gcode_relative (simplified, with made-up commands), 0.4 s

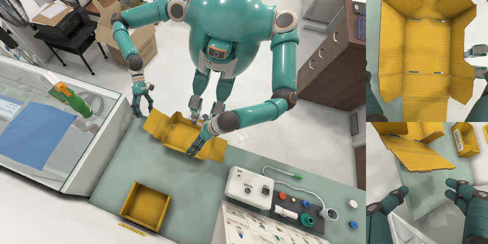R 507 -261 912, 67 38 -64, 74 -25 63, 66, tips 0 -42 145, 12 41 146, -12 41 146. L 547 8 921, -2 -42 -91, -100 7 -1, 126, tips 0 102 126, 12 -101 130, -12 -101 130. Base. Camera 847 41 1651, -42 -13 -90, -31 95 1

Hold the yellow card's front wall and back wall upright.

T1 G91 G1 X0.0 Y0.0 Z0.0 A0.0 B0.0 C0.0 S66.7
T2 G91 G1 X-1.9 Y-1.6 Z-17.7 A-0.2 B-2.2 C0.0 S126.1
